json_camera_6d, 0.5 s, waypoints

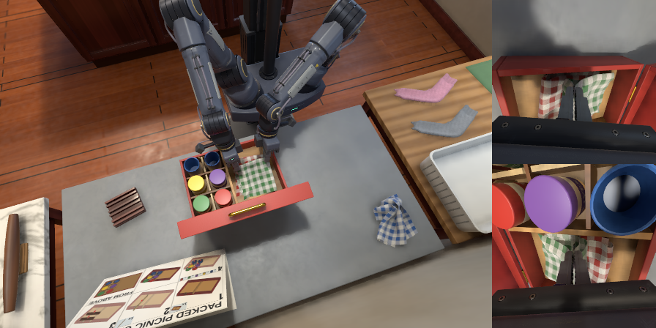R -36 10 917, 24 61 75, -28 -70 66, 3. L 76 -23 930, 1 68 73, 28 70 -65, 2. Base. Camera 1730, -2 -38 -93
{"right": {"position": [-0.036, 0.010, 0.917], "rotation": [-0.929, 0.369, 0.002, -0.277, -0.700, 0.658], "gripper": 0.003}, "left": {"position": [0.076, -0.023, 0.930], "rotation": [0.961, -0.210, 0.180, 0.276, 0.704, -0.654], "gripper": 0.002}, "base": [0.000, 0.000, 0.000]}

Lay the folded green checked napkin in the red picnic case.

{"right": {"position": [-0.044, -0.008, 0.947], "rotation": [-0.926, 0.377, 0.000, -0.268, -0.658, 0.703], "gripper": 0.001}, "left": {"position": [0.068, -0.042, 0.959], "rotation": [0.963, -0.207, 0.173, 0.268, 0.662, -0.699], "gripper": 0.000}, "base": [0.000, 0.000, 0.000]}
